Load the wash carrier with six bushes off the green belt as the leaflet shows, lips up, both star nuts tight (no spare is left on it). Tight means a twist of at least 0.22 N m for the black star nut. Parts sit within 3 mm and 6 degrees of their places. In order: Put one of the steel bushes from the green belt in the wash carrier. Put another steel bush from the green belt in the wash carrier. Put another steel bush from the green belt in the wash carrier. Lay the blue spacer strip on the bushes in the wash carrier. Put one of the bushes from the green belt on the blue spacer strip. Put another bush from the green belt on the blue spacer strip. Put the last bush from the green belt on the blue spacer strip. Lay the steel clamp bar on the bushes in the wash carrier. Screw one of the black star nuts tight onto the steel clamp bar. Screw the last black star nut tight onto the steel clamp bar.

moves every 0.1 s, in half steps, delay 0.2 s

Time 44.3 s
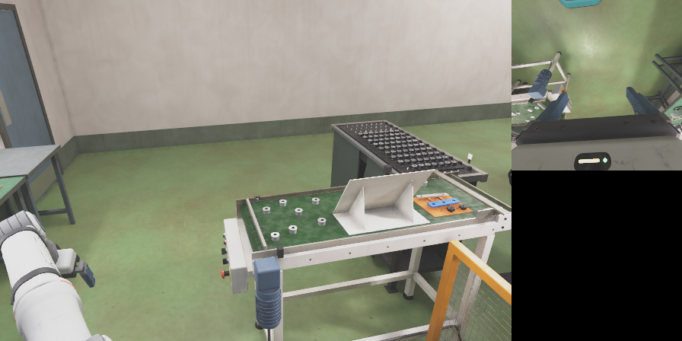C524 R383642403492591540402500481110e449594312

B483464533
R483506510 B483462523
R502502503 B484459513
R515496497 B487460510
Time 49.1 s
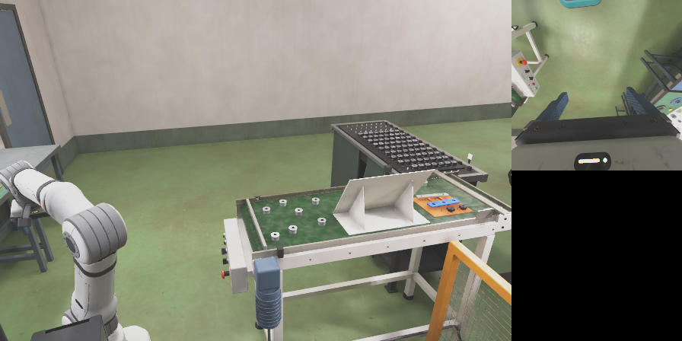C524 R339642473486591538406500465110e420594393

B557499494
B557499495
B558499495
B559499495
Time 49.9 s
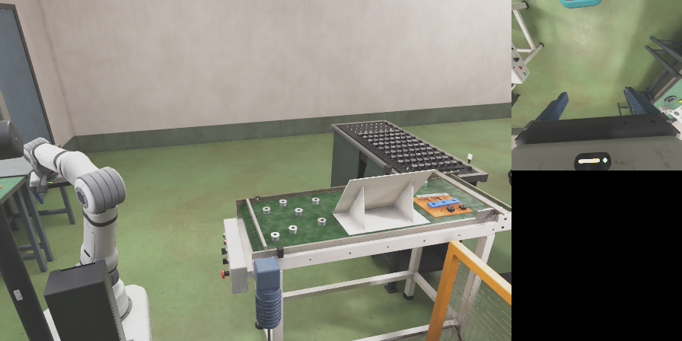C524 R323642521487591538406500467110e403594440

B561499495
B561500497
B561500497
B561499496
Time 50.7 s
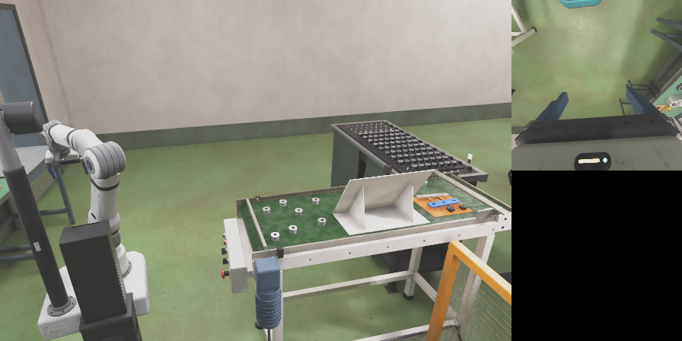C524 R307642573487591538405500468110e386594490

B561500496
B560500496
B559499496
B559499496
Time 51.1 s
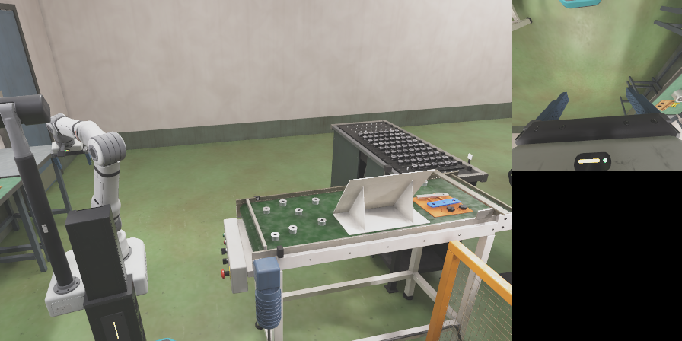C524 R299642598487591538405500468110e377594516

B558499497
B557499497
B557500497
B556500498
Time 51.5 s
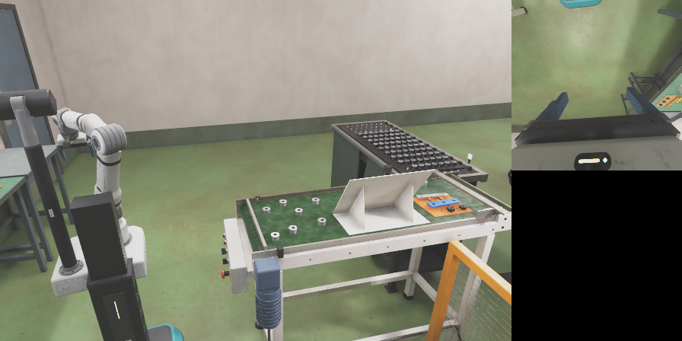C524 R291642623488591538405500469110e369594540

B555500498
B554500497
B553500497
B552500497
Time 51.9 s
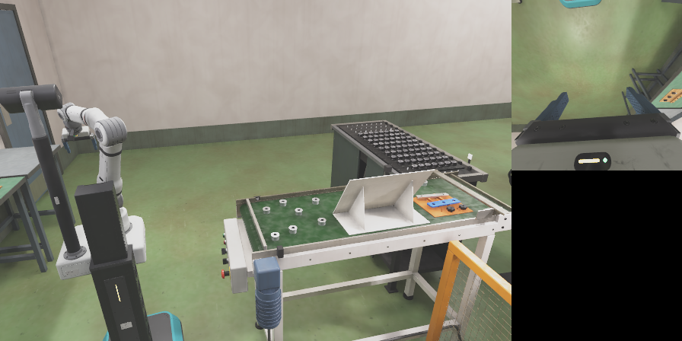C524 R284643647488591538405500469110e361594563

B551500497
B549500496
B548499496
B547499496
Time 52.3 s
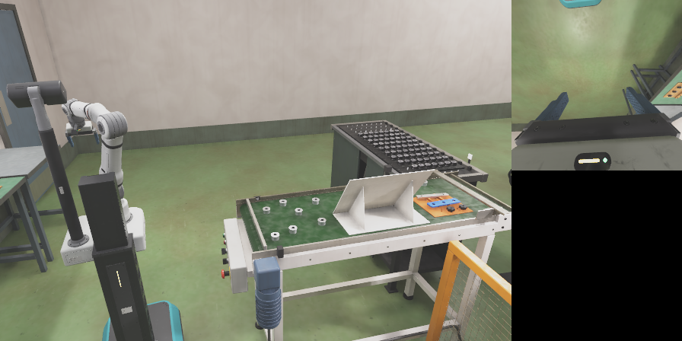C524 R277642669488591539405500470110e354594585

B545500498
B543500498
B542500498
B541500498
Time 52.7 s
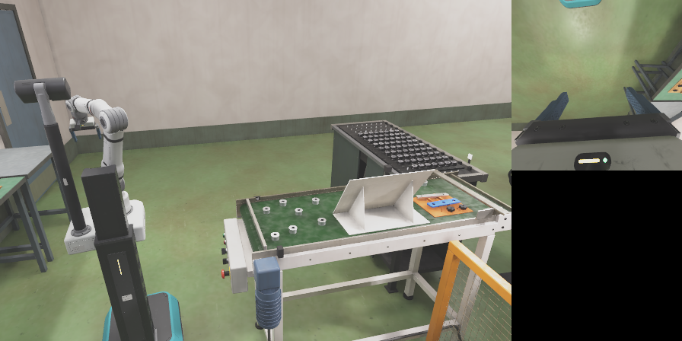C524 R272643689488592539404500470110e348594604

B539500498
B537500497
B535500497
B534499497
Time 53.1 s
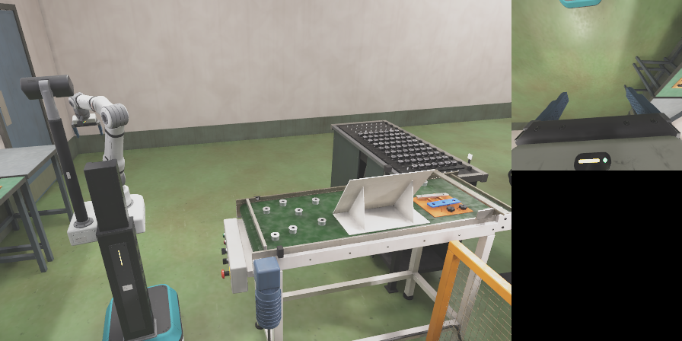C524 R266643706488592539404500471110e343594621

B532499497
B530500498
B528500499
B526500498
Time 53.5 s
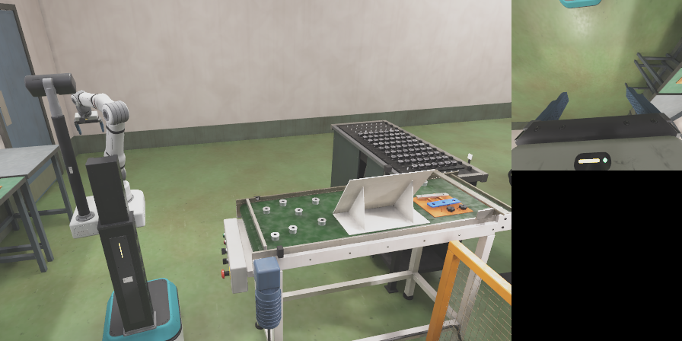C524 R263643721488591539404500471110e339594635

B524500498
B522500498
B520500498
B518500498
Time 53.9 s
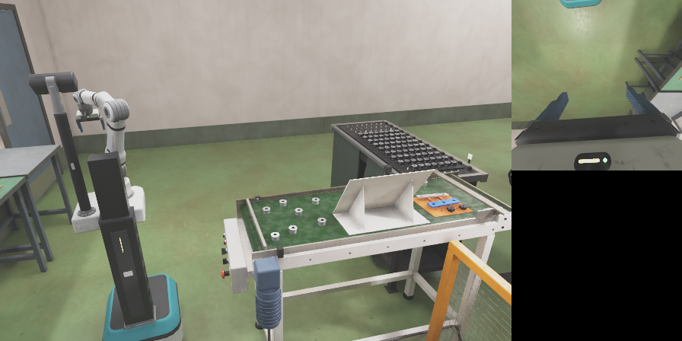C524 R259642732489591539404500471110e335594646

B515500498
B513500497
B512500497
B510500497
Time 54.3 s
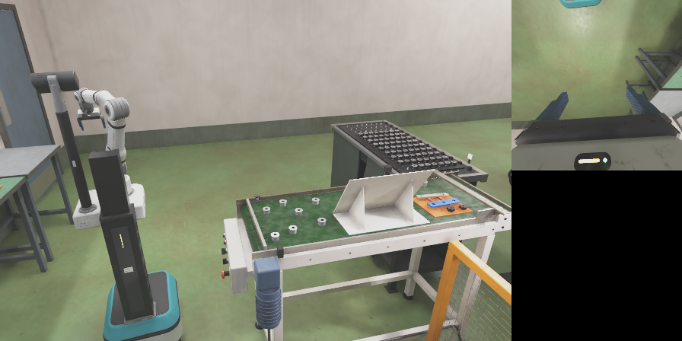C524 R257643739489592539404500471110e333594654

B507500497
B505500497
hold
B501500497
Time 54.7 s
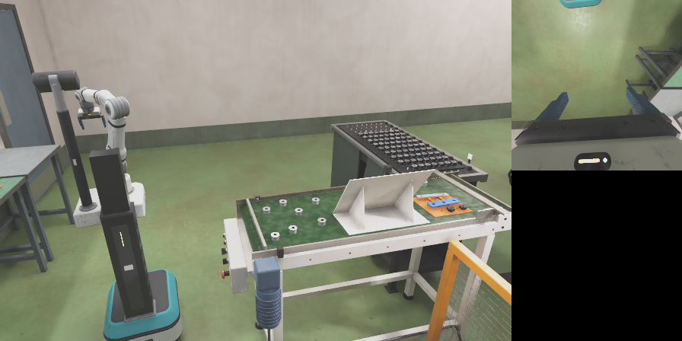C524 R256643744489592539404500471110e332594658

B502500496
B504500494
B506500491
B508500489
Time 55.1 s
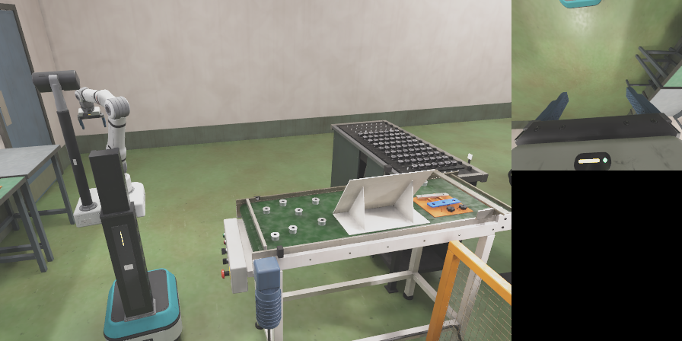C524 R256642744489591539404500471110e331594659

B510500486
B512500483
B515500480
B517500478
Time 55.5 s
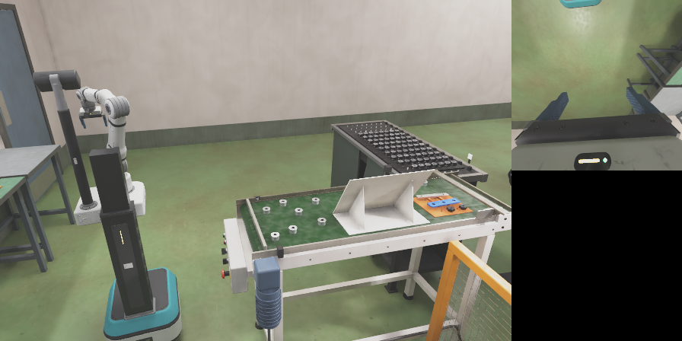C524 R256642749489591539404500473110e330594662

B519500474
B521500470
R501500502 B524500467
B526500464
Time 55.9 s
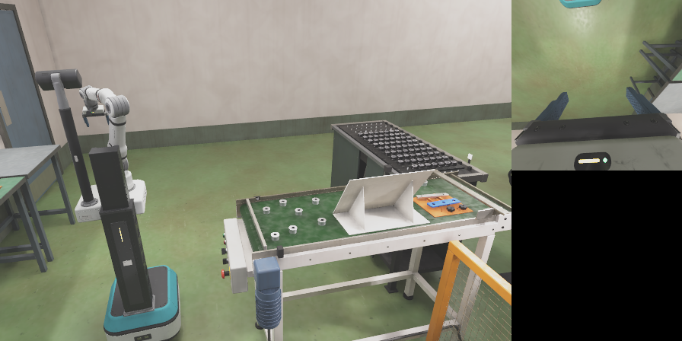C524 R257642757491591539403500477110e328594668

B527500460
B529500455
B532500452
B534500449
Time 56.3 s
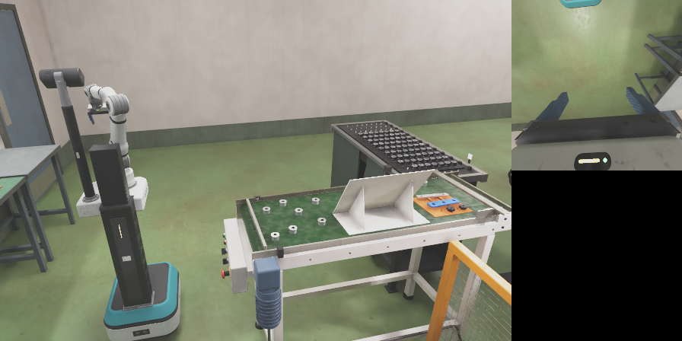C524 R260642771493591540402500483110e325594677

B535499444
B537499439
B539498437
B540498435
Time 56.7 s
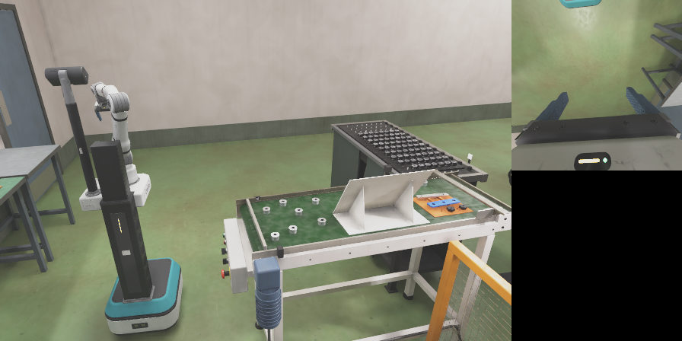C524 R264642788496591540400500491110e322594690

B542498432
B544497429
B546496428
B547496426
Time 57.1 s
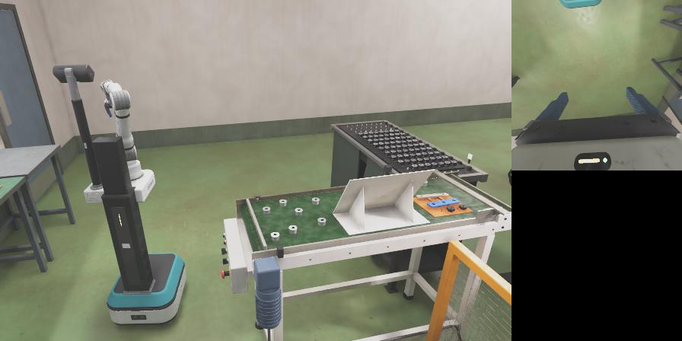C524 R273642808501591540400500502110e319594704

R500500500 B549495425
B551494424
B551494425
B552495426
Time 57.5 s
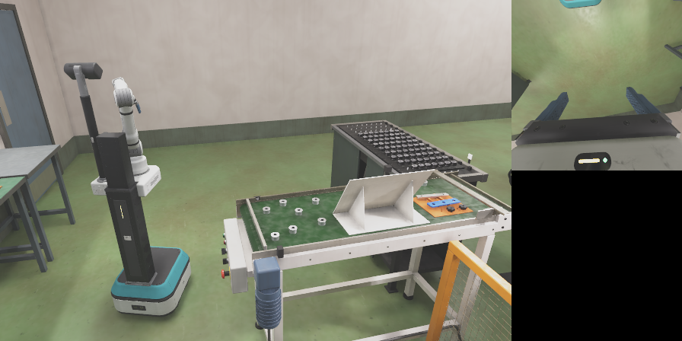C524 R286642831506591540401500515110e318594722

B554493425
B555493425
B555494426
B556493424
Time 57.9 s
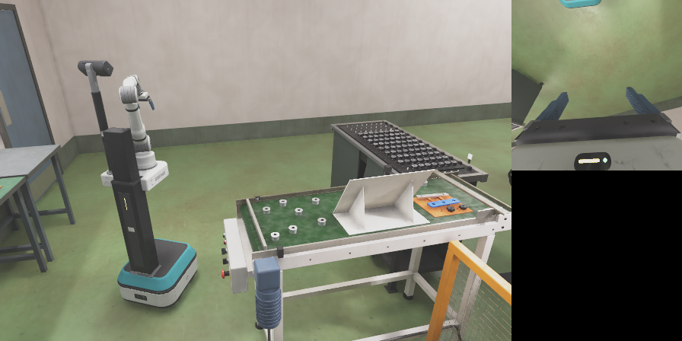C524 R305642854513591539405500531110e320594741

B559491427
B558494431
B558495432
B560492432
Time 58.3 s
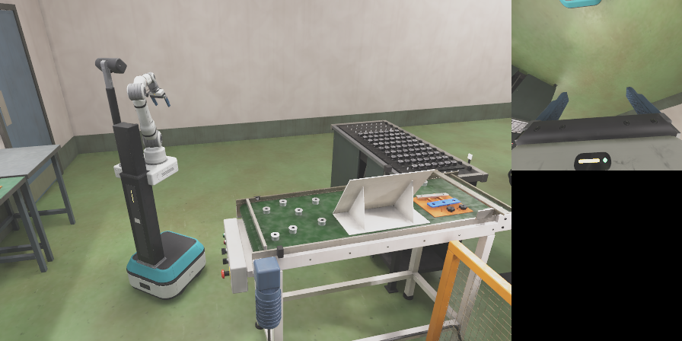C524 R331642876519591536412500547110e325594762

B560492434
B558496438
B559494435
B562491438
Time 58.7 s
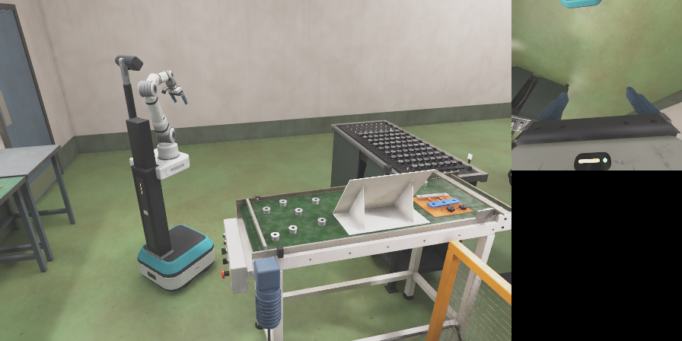C524 R361643894524592532421500562110e333594782

B561495443
B559497443
B561494441
B561494441
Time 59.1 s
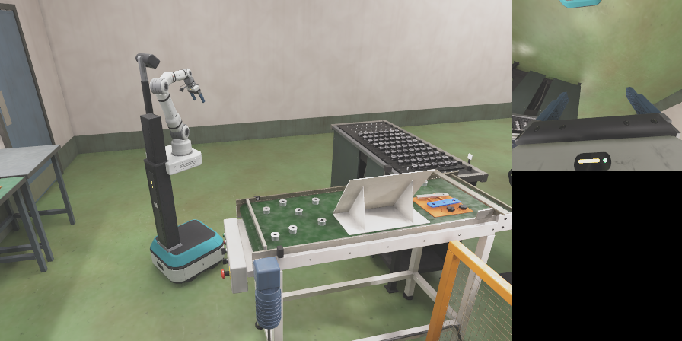C524 R393643906530592527434500575110e345594802

B559498444
R485498503 B559497438
B561494442
B558496444
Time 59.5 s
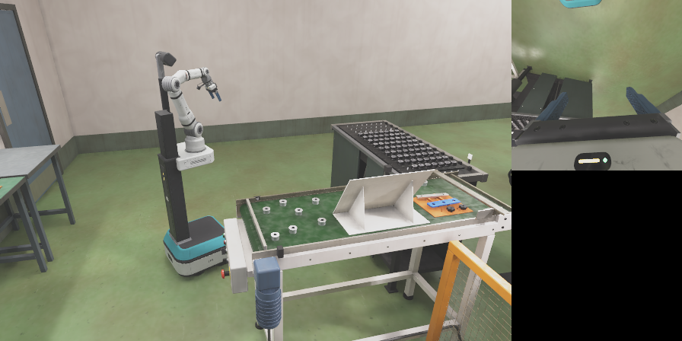C524 R425643913534592521448500585110e361594819

B558498442
B559495443
B559495446
B556499448
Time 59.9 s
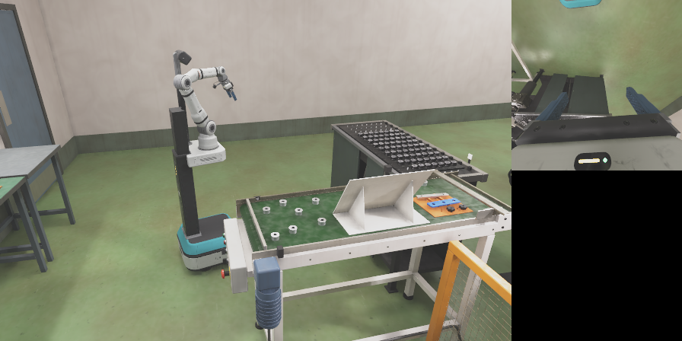C524 R457642915538591515463500593110e379594832

B555497443
B556494445
B554497447
B552499447
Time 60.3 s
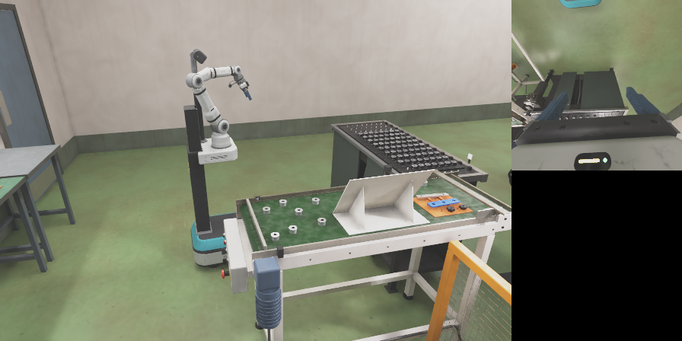C524 R489642912540591508479501598110e399594842

B552496447
B552496450
B549499453
B548498449
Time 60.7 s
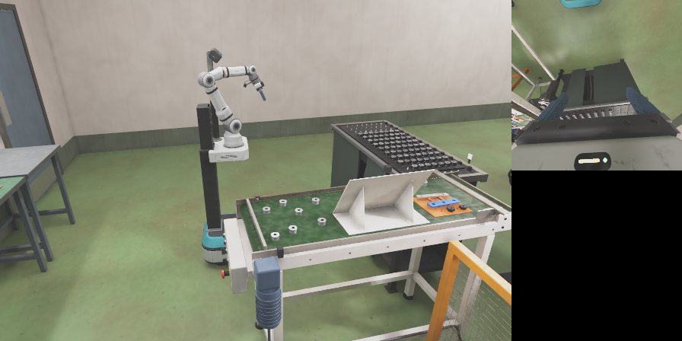C524 R518642902541591502495501600110e419594847

B548496450
B545497452
B542499452
B542497455
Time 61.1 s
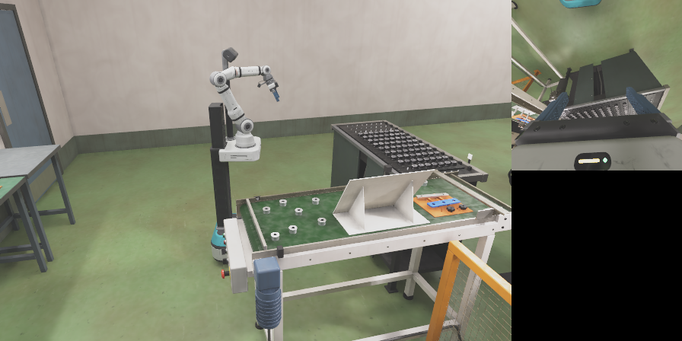C524 R544642890540591497507500600110e438594850

B542496459
B539498462
B536498463
B536497466
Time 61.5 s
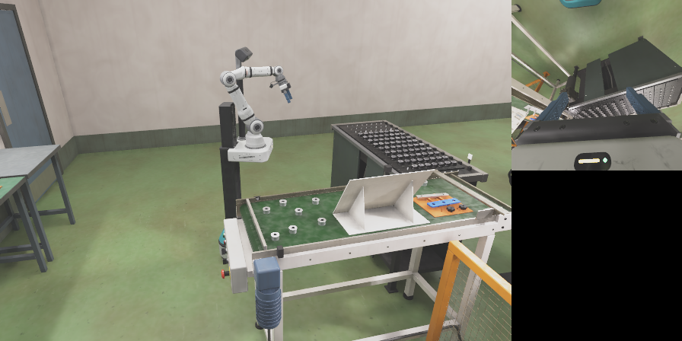C524 R565643876539592492520500598110e454594851

B534497469
B532498471
B531498471
B529498475
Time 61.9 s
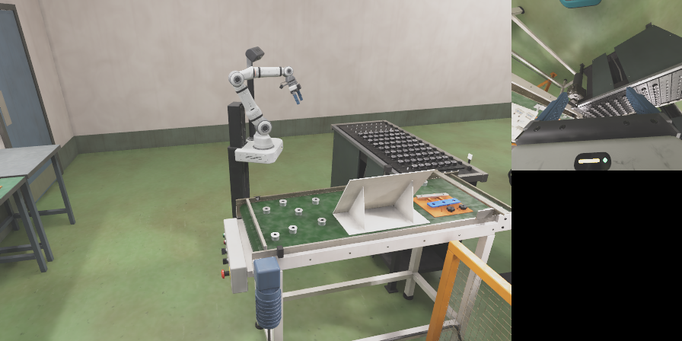C524 R581643863538592488531500595110e467594851

B526499477
B525499477
B523498479
B520499481
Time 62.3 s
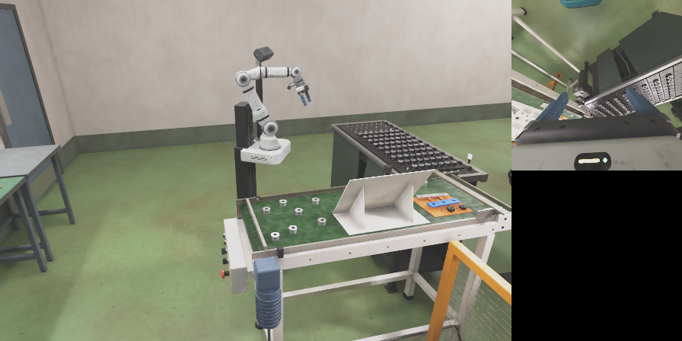C524 R592643853537592485539500592110e478594849

B518499483
R498498507 B516499484
B514499487
B512499488
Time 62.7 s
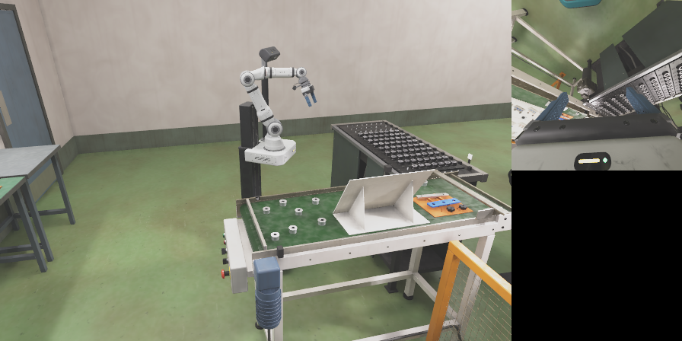C524 R599642844536591482544500590110e486594847

B509499489
B507499492
B505499493
hold
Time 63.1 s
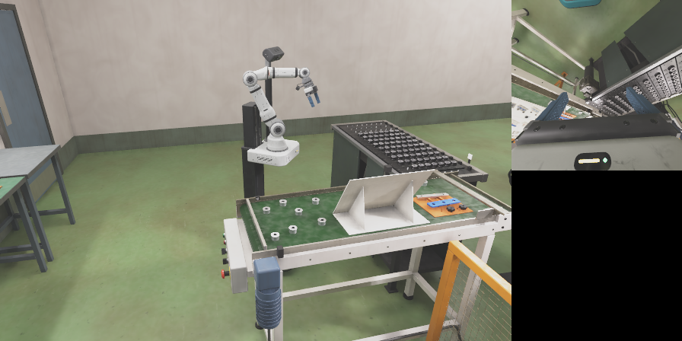C524 R604642840536592481547500588110e490594845

hold
hold
hold
hold
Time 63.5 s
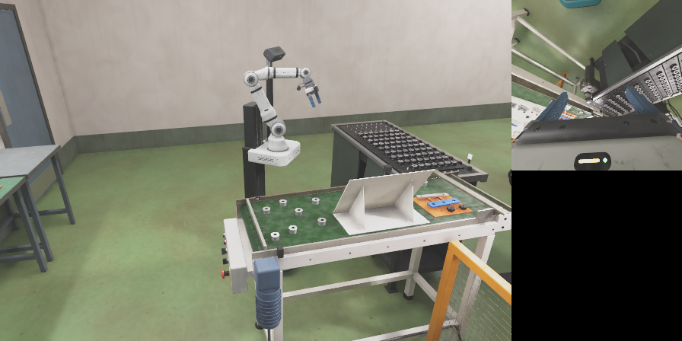C524 R605642838535591481548500588110e491594845

hold
B500500500
B505500500
B513500499
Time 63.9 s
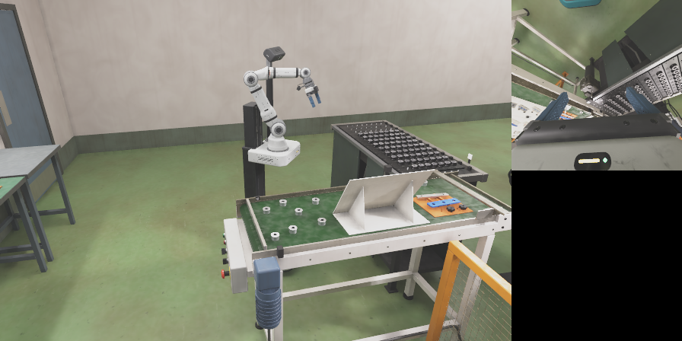C524 R605642838535591481548500588110e491594845

B522500500
B531501502
B539502504
B545502503
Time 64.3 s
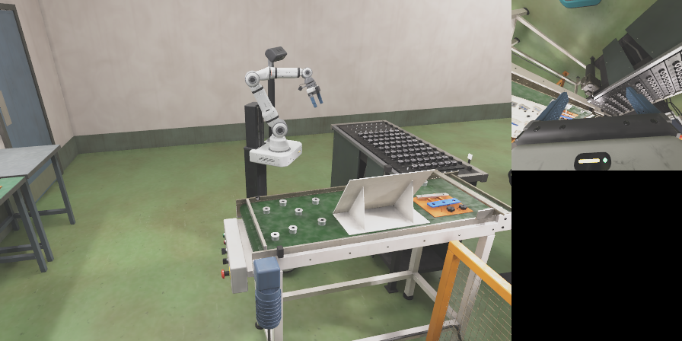C524 R609642834535591480549500587110e495594842

B548502502
B550502500
B550502499
B548502498
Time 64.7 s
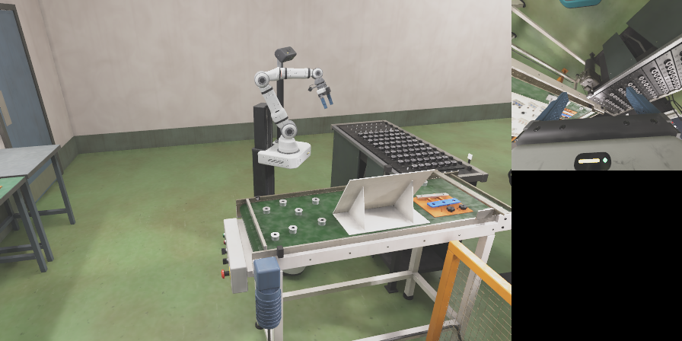C524 R626642825535591480549500587110e512594833

B543502497
B537502496
B529502495
B519502495
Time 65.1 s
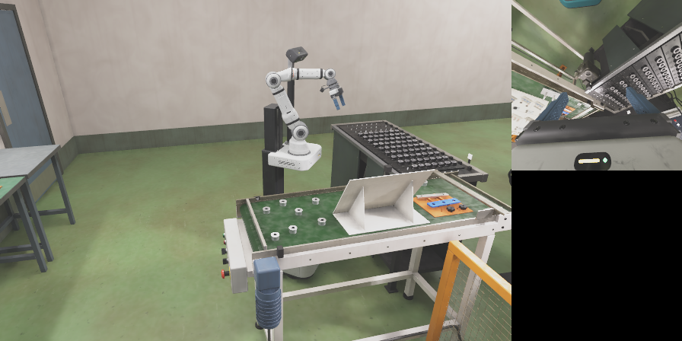C524 R644642815535592480549500587110e530594823

B509502495
hold
hold
hold
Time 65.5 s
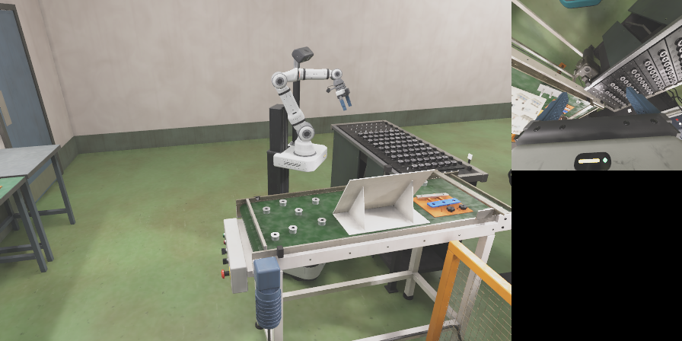C524 R652642810535592480549500587110e538594819

hold
hold
hold
hold
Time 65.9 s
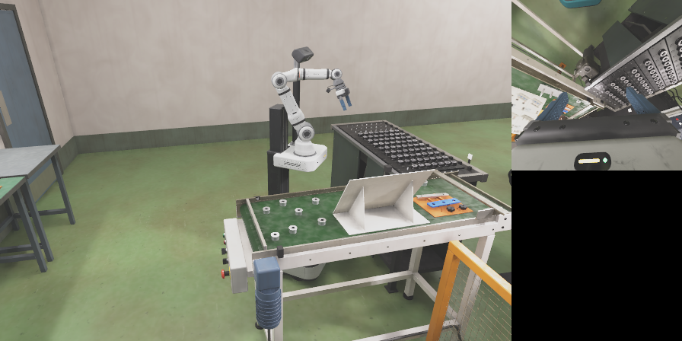C524 R651642810535592480549500587110e538594819

hold
B501500498
B505500492
B512500481
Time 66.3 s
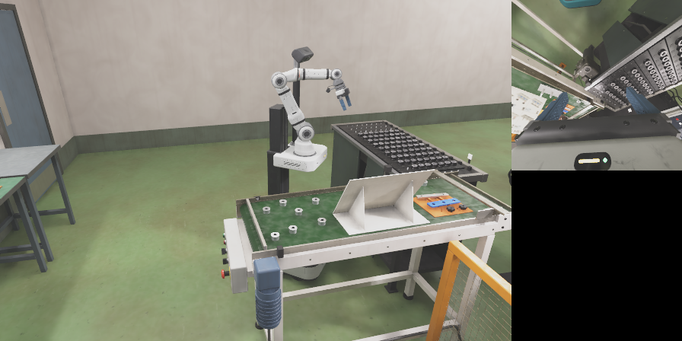C524 R651642810535591480549500587110e537594819

B518499466
B524499449
R500500497 B530499434
B537498419
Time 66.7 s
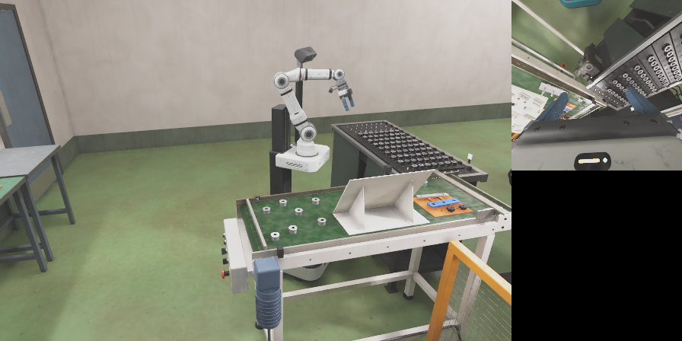C524 R656642804535591479552500586110e541594817

B541497406
R502502496 B544497396
R500500500500502500500 B547496386
B550494378
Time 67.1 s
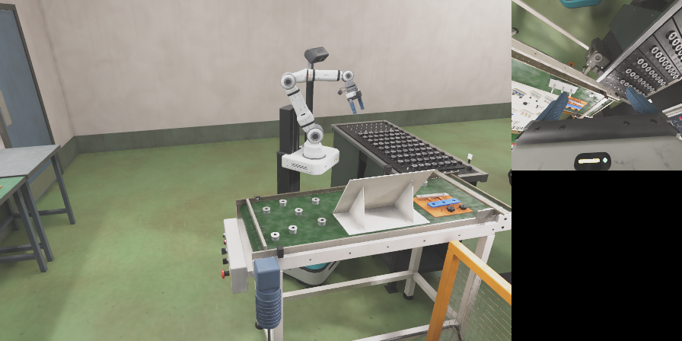C524 R665642783531592474563500578110e552594812

B551495377
B549496375
B549492372
B550489381
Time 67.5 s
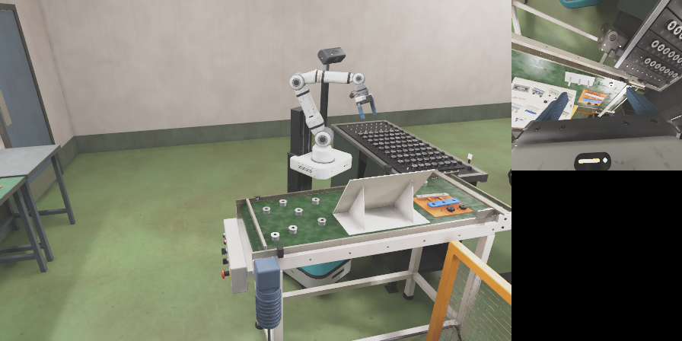C524 R670643750524592468579500561110e567594804

B544494396
B541495402
B539489422
B531491439
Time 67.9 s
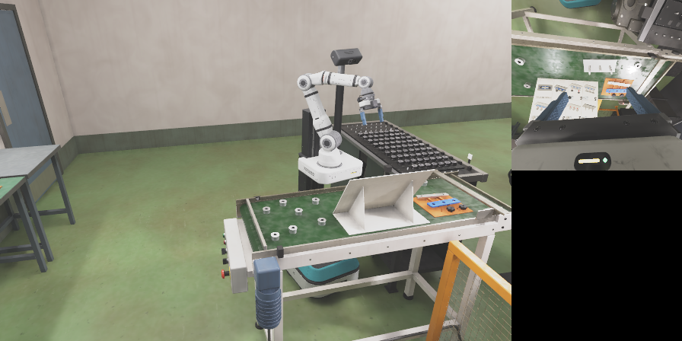C524 R665642718515591462593500537110e580594796

R498500501 B523495453
B519491472
R496500498500498500500 B513489490
R490502490
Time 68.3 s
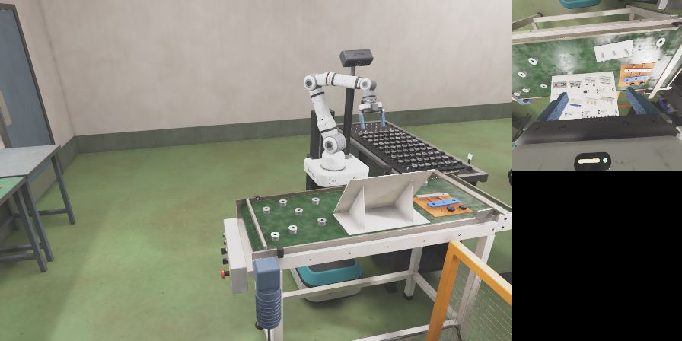C524 R659642698508591460598501520110e589594789

hold
hold
hold
hold
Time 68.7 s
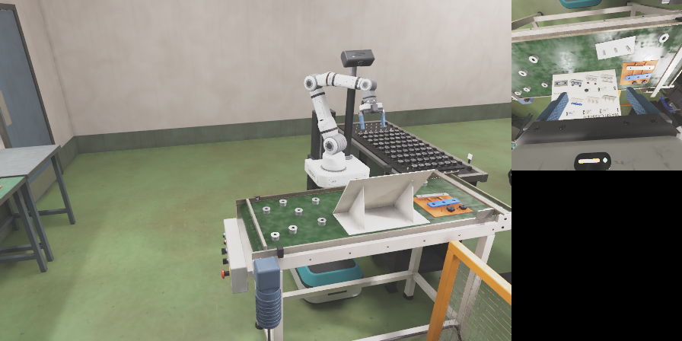C524 R657642695508591460598500520110e589594786

hold
hold
hold
hold
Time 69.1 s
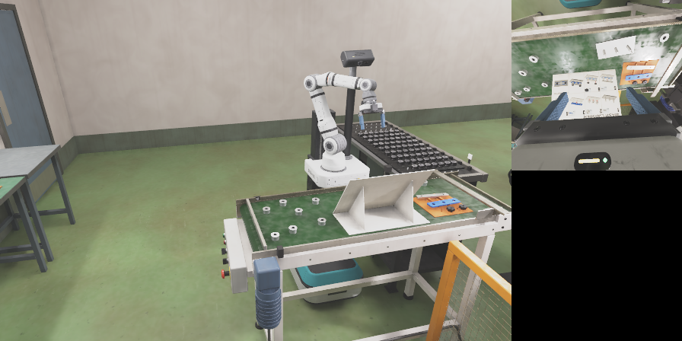C524 R657642694508592460598500520110e589594786

hold
R511510502503500500497 B500500500
R528524501504498502488
R551544502506498501500
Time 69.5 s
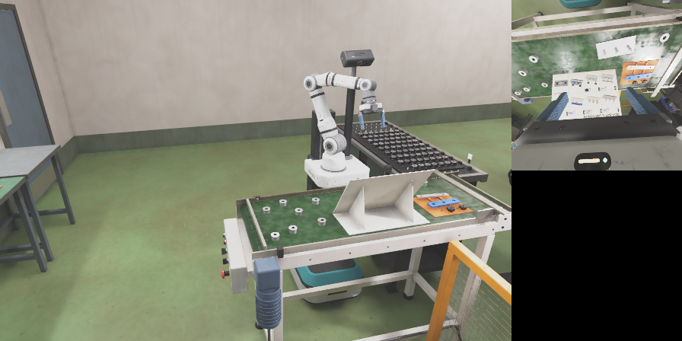C524 R657643694508592461598500520110e589594786

R566560506508498501480
R575566507511498502500
R576568506511498502489
R578570508511496502500
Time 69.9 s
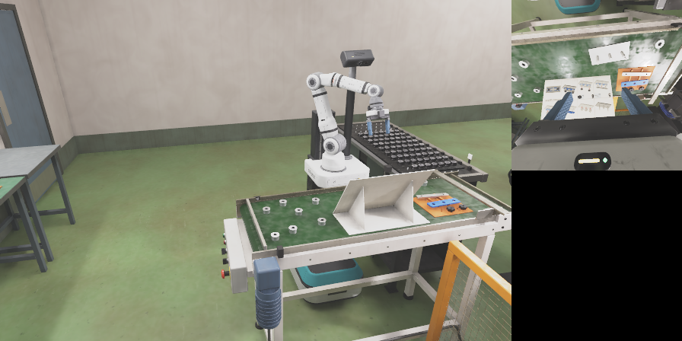C524 R667651695507593465598501521092e592590776

R578570508511496502491
R578568508511498502500
R579568506511498502493
R579568506511496502500
